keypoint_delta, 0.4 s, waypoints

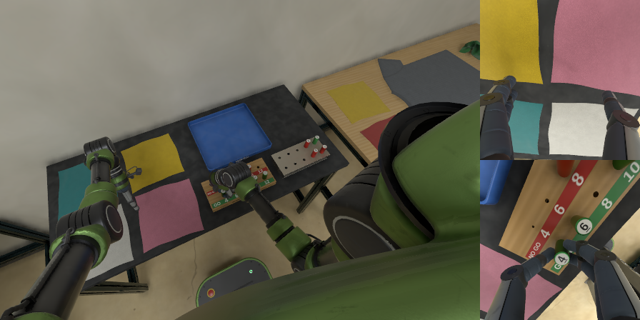R -70 873 355, 2 100 1, 90 -1 -44, 12, tips 0 -15 145, 12 13 146, -12 15 146. L -444 860 347, 0 100 0, 43 0 -90, 126, tips 0 75 145, 12 -74 147, -12 -74 147. Base. Camera 945, 0 86 50, 100 0 0

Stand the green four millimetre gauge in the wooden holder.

R500505500509500494489500505t500514494i500487495m500489495 L500500500 B500500500
